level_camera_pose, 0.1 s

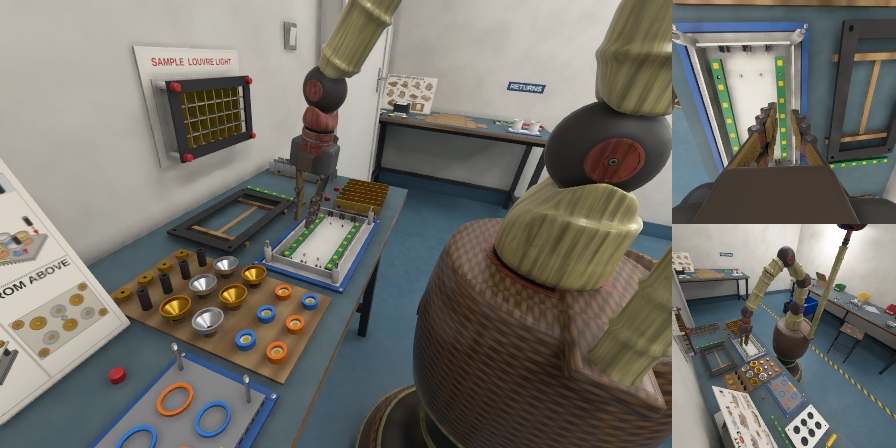R -50 339 617, -12 99 5, -92 -13 36, 21. Base. Camera 412, 4 50 86, 100 -7 0
R488585404488599505408487536021 B500500500

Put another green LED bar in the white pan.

R483578396489599505407488536026
